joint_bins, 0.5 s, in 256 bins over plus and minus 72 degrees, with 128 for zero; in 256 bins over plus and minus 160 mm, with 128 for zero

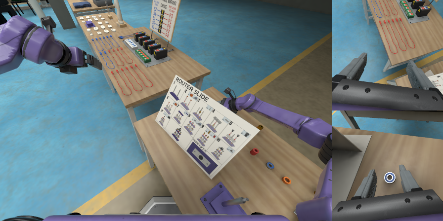R joints 86 57 70 75 137 43 -87, 639 -273 50, 41 64 -65, 84 -54 0, 54. L joints 161 59 38 111 71 70 31, 573 311 371, 71 5 -71, 7 -100 0, 94. Torso joints 684. Base. Head 0 50. Camera 127 0 635, 64 0 -77, 0 -100 0

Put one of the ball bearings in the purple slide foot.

123 125 130 123 131 127 124 146 128 128 128 128 128 128 128 255 128 128 128 128 128 128
